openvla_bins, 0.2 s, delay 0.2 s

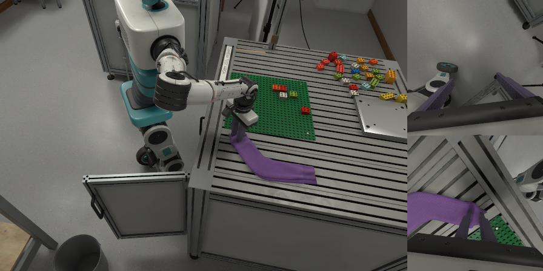R 134 2 1070, -2 62 79, -55 -66 51, 24. L -200 -349 1777, -5 63 78, 68 -55 49, 128. Base. Camera 1790, 5 -63 -77

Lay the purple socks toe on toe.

129 126 122 128 127 129 128 128 128 128 128 128 128 255 128 128 128
